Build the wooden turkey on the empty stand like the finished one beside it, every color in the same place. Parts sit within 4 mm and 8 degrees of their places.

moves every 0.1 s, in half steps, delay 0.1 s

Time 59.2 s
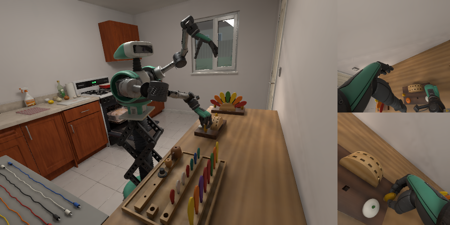C519 R554613491501600498586498448014t516531624i523561625m506559625r490543556l478542551e486538436 L556502505500600500402500522096t515512623i521394624m504394625r487393622l472396602e521507577

R500508500
R500508500
R500506500
hold
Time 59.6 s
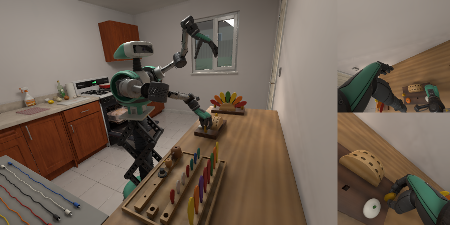C519 R554615491501600498586498448014t516531624i523561625m506559625r490543556l478542551e486539437 L556502505500600500402500522096t515512623i521394624m504394625r487393622l472396602e521507577

hold
Rt500509498i499495498m500497499
R498500500t500499500i500499500m500499500
Ri500501500m500501500
R500500500t500499500i500502500m500502500
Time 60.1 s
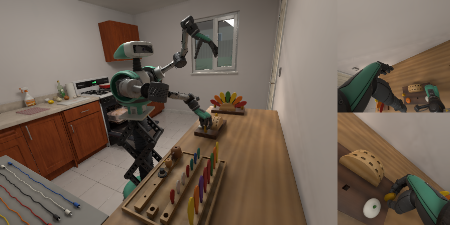C519 R554615491501600498586498448016t516529625i524562626m506559626r490543556l478542551e486539437 L556502505500600500402500522096t515512623i521394624m504394625r487393622l472396602e521507577

R500498500t500499500i500502500m500503500
R500494500t500498500i500503500m500503500
R500480500t500492500i500508500m500511500r500500503l500499503
R500466502t500488500i500513500m500515500r500499504
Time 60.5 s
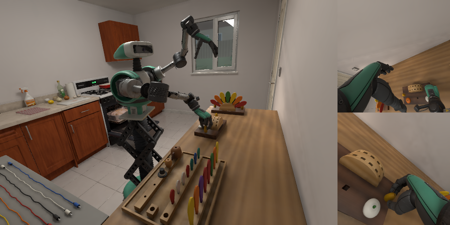C519 R554614491501600498586498448022t515527625i524565626m506562625r490543556l478542551e486539437 L556502505500600500402500522096t515512623i521394624m504394625r487393622l472396602e521507577

R498456502t500484500i500516500m500518500r500498507l501498506
R496452498500498500500t500483500i500517500m500518500e493472495
R481454480500492498500t500482500i500517500m500517500r500500504l500500503
R463458460499486494500t500486500i500514500m500514500r500500502l500500502
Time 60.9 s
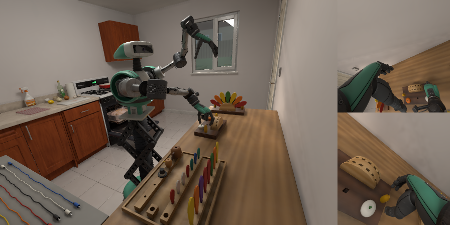C519 R553605491501600498586498449061t515509625i524585626m506585626r490541563l479539557e485535435 L556502505500600500402500522096t515512623i521394624m504394625r487393622l472396602e521507577

R442470439499478492500r500500502l500500502
R431480426501472490500
R426484420501470488500
R424486419499468488500r500499501
